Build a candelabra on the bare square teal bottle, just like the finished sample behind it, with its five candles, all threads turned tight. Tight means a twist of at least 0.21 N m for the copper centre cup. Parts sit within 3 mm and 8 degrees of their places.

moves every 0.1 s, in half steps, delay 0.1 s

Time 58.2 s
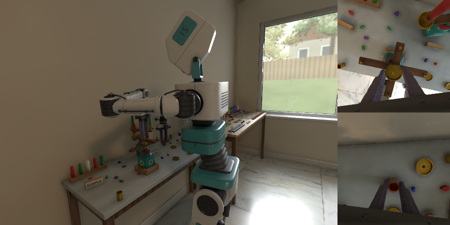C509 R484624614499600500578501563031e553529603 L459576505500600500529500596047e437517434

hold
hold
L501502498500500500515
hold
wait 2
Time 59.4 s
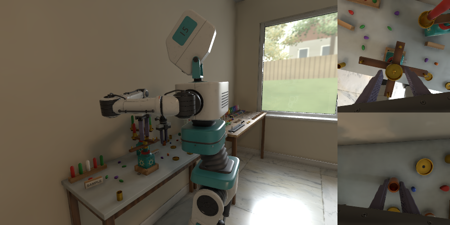C509 R484624614499600500578501563031e553529602 L460577505500600500529500596062e437517434

hold
R503488499 L500486500
R502472496 L499474497500500500482
R502462483500496500500 L494474481
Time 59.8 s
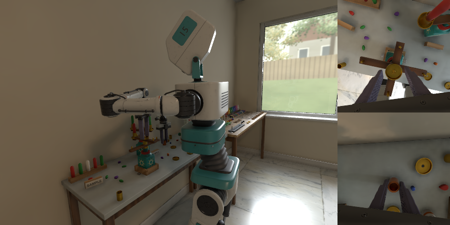C509 R484622614500600500578500563031e553528603 L459574505500600500529500596062e437517434

R506462467500490500500 L487480460
R506452445500482500500 L478486437
R506442427500478500500 L472494418e495494412
R502436416500476500500 L468508408498502499500
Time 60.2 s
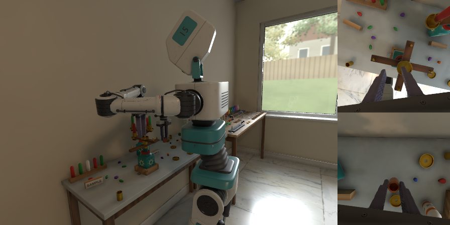C509 R485612605499600500571500571031e557524604 L456571495500600501529500596044e436515425

R501436411498474499500 L466520404
R497436409499474497500 L467534407
R494438407499474497500e477472497 L468544409e511514447
R490440405498474499500 L470554413498502499500
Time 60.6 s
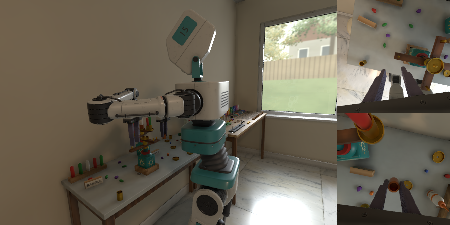C509 R486598586500600501556500583031e558519604 L449576474500600500530500595044e438517402

R488442409498474499500 L471558416
R483442406498474499500 L474564419
R479446404498474499500 L473570426499502502500
R475450404498474499500 L474572428
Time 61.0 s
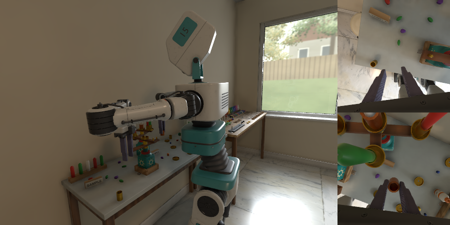C509 R483586565500600500538500592031e550514602 L443589456500600500531500595044e446522383

R472452405500474500500 L475574431
R469452406500474500500e426468465 L477576435500500500500
R466454404498474499500 L481574441
R460460406497476501500 L484558456
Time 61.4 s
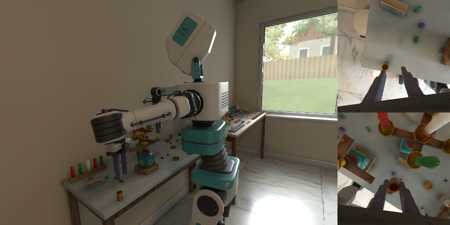C509 R477575544500600501519499598031e534508596 L438606441500600500532500595044e455525370

R456464406499476502500 L488542471
R452464406499474502500 L493524483
R449468407500474500500 L497512492
R447474410500474500500 L499504497
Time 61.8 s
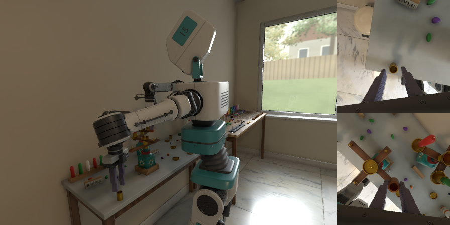C509 R467567523500600500500500600031e517503583 L436614435500600500532500595044e459526366

R445478418499476502500e446484425 L500502500500502500500
R454486436499482502500 L500500500
R465492458499488502500
R480496477499492502500
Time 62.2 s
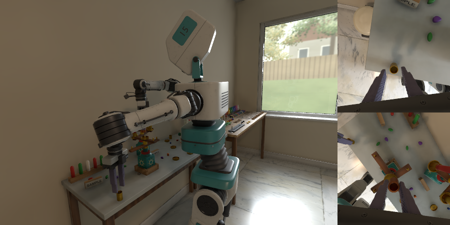C509 R457563506501600500484500599031e504500566 L436615434500600500533500594044e459526366

R489498490
R496500495
hold
hold
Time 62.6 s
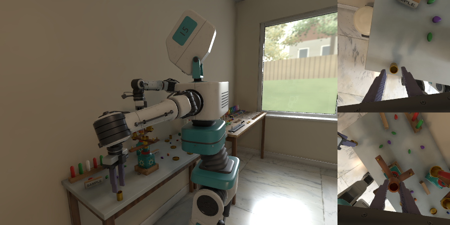C509 R455562504500600500481500598031e502500562 L436615435500600500533500594044e459526366

hold
R518514505500498500500 L500530500
R534526508 L500556500
R525526508 L502548501
R508520502 L500524500500500500460
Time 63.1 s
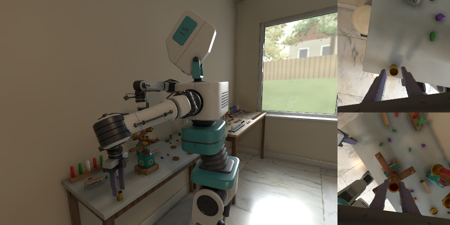C509 R458565505500600500481500598031e504502565 L436621434500600500533500594044e458528368

R501518498 L498510499500500500460
R500516500 L500504500500500500460
R500514500 L502500501500500500468
R500510500
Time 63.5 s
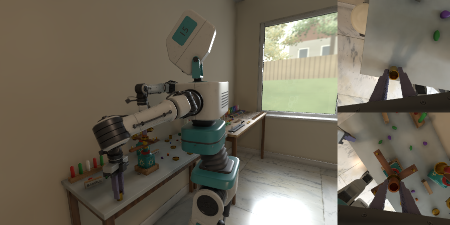C509 R460570505500600500480500598031e504504566 L436624435500600500533500594026e458529368

R500506500
hold
hold
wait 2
R500502500500546500500
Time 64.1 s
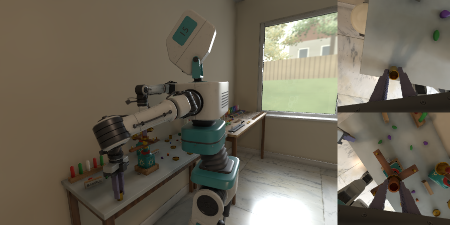C509 R460571505500600500481500598031e504505566 L436624435500600500533500594026e458529368

R500502500500590500500
R500502500500606500500
R500502500500608500500
R500502500500608500500e502482496
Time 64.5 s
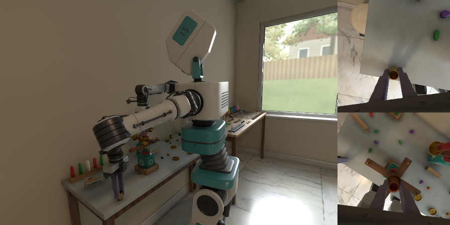C509 R460571505500600500533500594031e504503566 L436624435500600500533500594026e458529368

R500502500500606500500
R500502500500606500500
R500502500500606500500
R500502500500606500500
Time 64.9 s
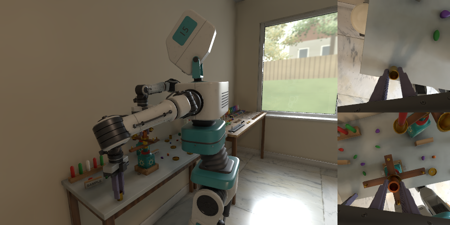C509 R460571505500600500591500541031e504500565 L436624435500600500533500594026e458529368

R500502500500608500500
R500502500500608500500e503480495
R500502500500606500500
R500502500500606500500
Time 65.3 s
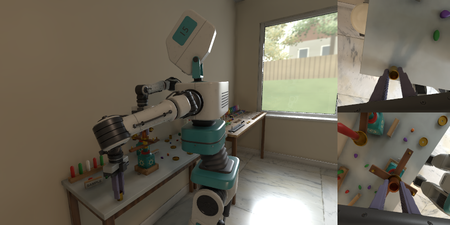C509 R459571505500600500592500462031e505497565 L436624435500600500533500594026e458529368

R500502500498608499500
R500502500498608499500
R500502500500606500500e505478491
R500502500500606500500
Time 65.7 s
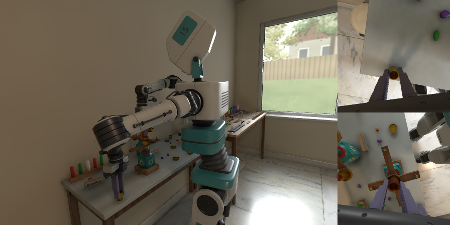C509 R459571505500600500536500407031e506493563 L436624435500600500533500594026e458529368

R500502500498608499500
R500502500500608500500
R500502500500606500500
R500502500500606500500e506474488
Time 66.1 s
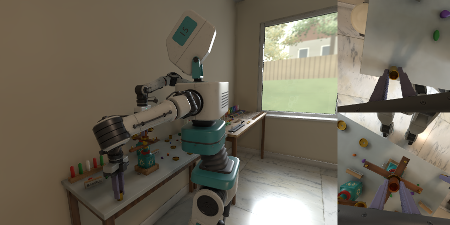C509 R459571505500600500457500410031e507488561 L436624435500600500533500594026e458529368

R500502500500606500500
R500502500500606500500
R500502500500606500500
R500504500500608500500
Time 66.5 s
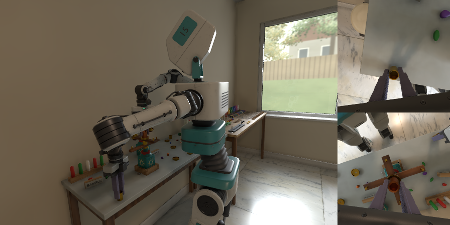C509 R460571505500600500405500468031e508483559 L436624435500600500533500594026e458529368

R500504500500600500510
R500504500500564500508
R500504500500526500500
hold
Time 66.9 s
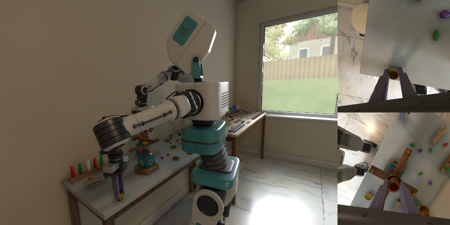C509 R460571505500600500406500534034e509478555 L436624435500600500533500594026e458529368

hold
hold
hold
hold
R500500500500454500500
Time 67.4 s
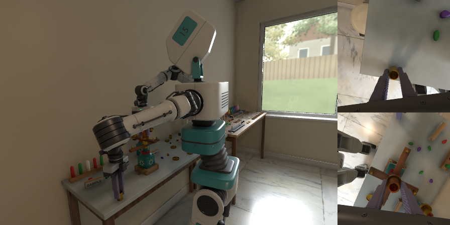C509 R460572505500600500407500537039e509478555 L436624435500600500533500594026e458529368

R500500500500408500500
R499500502500394500500
R500500500500392500500
R501500498500392500500
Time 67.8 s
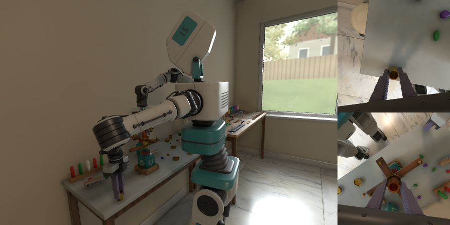C509 R459572505500600500404500474039e508482558 L436624435500600500533500594026e458529368

R500500500500392500500e496518512
R499500502500392500500
R500500500499392502500
R500500500499392502500
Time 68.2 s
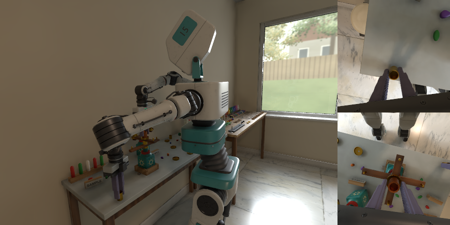C509 R459571505500600500454500411039e507487561 L436624435500600500533500594026e458529368

R500500500500392500500
R500500500500392500500
R500500500500392500500
R502500501500392500500
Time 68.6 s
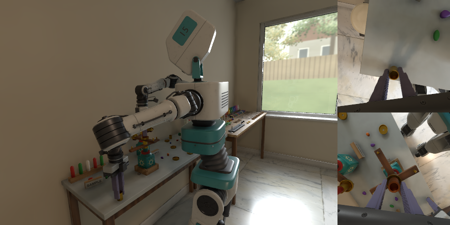C509 R459571505500600500533500406039e506492563 L436624435500600500533500594026e458529368

R500500500500392500500
R501502498500392500500e496512500
R500502500500392500500
R500500500500392500500
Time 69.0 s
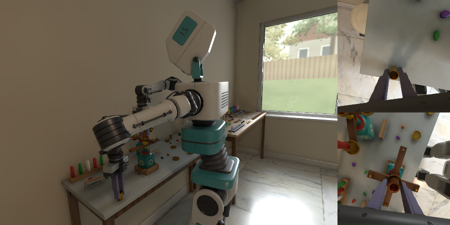C509 R460572505500600500592500460039e505496565 L436624435500600500533500594026e458529368

R500500500500392500500
R500500500500392500500
R500500500500392500500
R500500500500392500500
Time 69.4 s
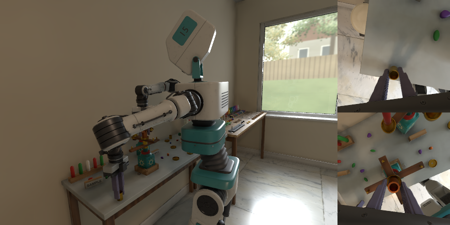C509 R460571505500600500592500540039e504500565 L436624435500600500533500594026e458529368

R500500500500392500500
R500500500500392500500e501504503
R500500500500392500500
R500500500500392500500
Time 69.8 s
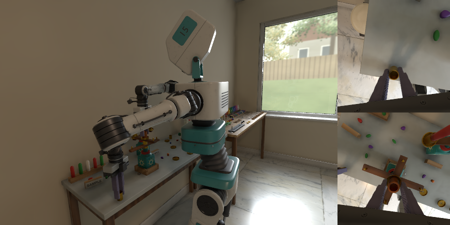C509 R460571505500600500534500594039e504503566 L436624435500600500533500594026e458529368

R500500500500392500500
R500500500499392502500
R500500500502400501461
R500500500502440501500
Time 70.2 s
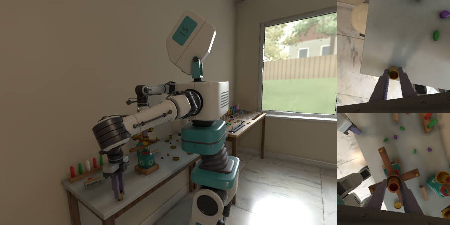C509 R460572505500600499455500589039e504506566 L436624435500600500533500594026e458529368

hold
hold
hold
hold
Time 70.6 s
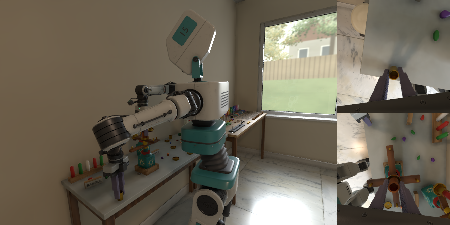C509 R459571505500600500440500580031e504506566 L436624435500600500533500594026e458529368

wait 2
R500500500500546500500
R500500500500590500500
R500500500500606500500
R500500500500608500500e503484499
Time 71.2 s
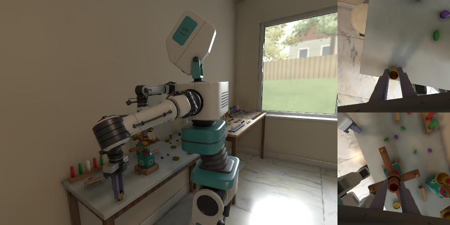C509 R459571505500600500470500595031e504506566 L436624435500600500533500594026e458529368

R500500500500608500500
R500500500500608500500
R500500500500608500500
R500500500500606500500
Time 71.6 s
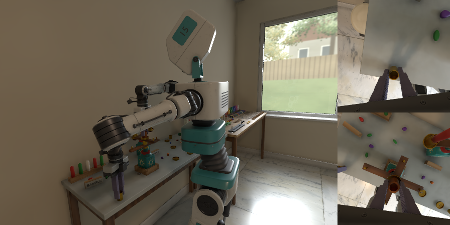C509 R460572505500600500549500587031e504503566 L436624435500600500533500594026e458529368

R500500500500606500500
R500500500500608500500e504484500
R500500500500608500500
R500500500500608500500
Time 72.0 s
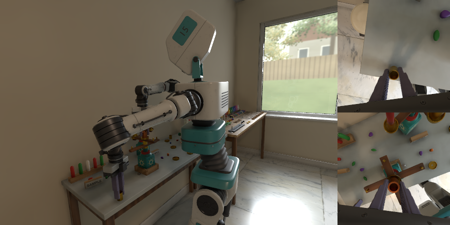C509 R460572505500600500597500525031e504500565 L436624435500600500533500594026e458529368

R500500500500608500500
R500500500500608500500e505480496
R500500500500606500500
R500500500500606500500
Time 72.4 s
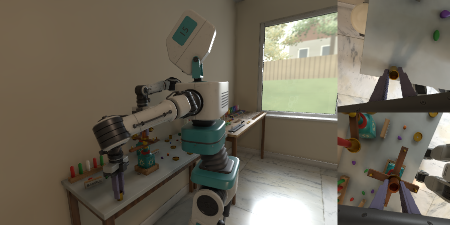C509 R460572505500600500584500446031e505496564 L436624435500600500533500594026e458529368

R500500500500608500500
R500500500500608500500
R500500500500608500500
R500500500500608500500e505474491
